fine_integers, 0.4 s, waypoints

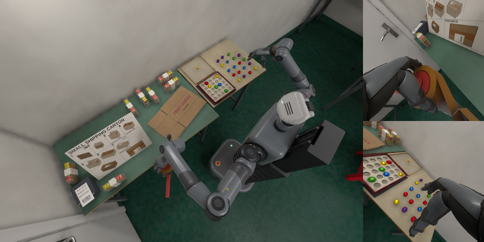R 384 -470 996, 0 0 -100, 100 0 0, 96, tips 17 -13 122, 29 106 123, 6 107 125, -18 107 121. L 423 489 901, -8 1 -100, -29 -96 1, 96, tips 17 11 122, 29 -107 122, 6 -108 125, -18 -105 121. Base. Camera 208 538 1968, 27 -29 -92, -76 -65 -2
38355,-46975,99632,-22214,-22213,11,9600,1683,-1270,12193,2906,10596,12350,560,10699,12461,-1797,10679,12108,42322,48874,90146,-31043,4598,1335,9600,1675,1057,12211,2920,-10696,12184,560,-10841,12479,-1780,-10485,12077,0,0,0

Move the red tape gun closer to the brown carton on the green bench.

38286,-47020,99610,-22214,-22212,-1,9600,1682,-1267,12195,2905,10593,12350,560,10697,12462,-1797,10676,12109,48818,49565,89927,-29728,9329,1204,8696,1794,-1874,12520,2929,-8484,12667,260,-8843,12671,-1750,-10610,12064,38,0,15
